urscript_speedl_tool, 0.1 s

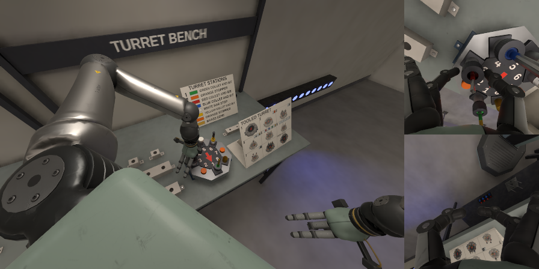R 393 549 49, -6 100 0, -100 -6 3, 18, tips 0 -19 129, 23 102 129, 0 17 131, -23 102 129. L -49 629 357, 0 100 1, 52 -1 85, 46, tips 0 33 145, 23 -101 130, 0 -31 147, -23 -101 131. Base. Head 32 50. Camera 751, 0 77 64, 100 0 0

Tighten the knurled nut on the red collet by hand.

speedl(in_tool([0.000, 0.000, 0.000, 0.00, 0.00, 0.00]), a=5) # right
rq_move(218) # right
set_thumb([0.000, 0.000, 0.000]) # right
set_index([0.000, 0.000, 0.000]) # right
set_middle([0.000, 0.000, 0.000]) # right
set_ring([0.000, 0.000, 0.000]) # right
speedl(in_tool([0.001, 0.007, -0.005, 0.01, 0.01, -1.60]), a=5) # left
rq_move(161) # left
set_thumb([0.000, 0.000, 0.000]) # left
set_index([0.000, 0.000, 0.000]) # left
set_middle([0.000, 0.000, 0.000]) # left
set_ring([0.000, 0.000, 0.000]) # left
set_base([0.000, 0.000, 0.00])
set_head([0.00, 0.00])
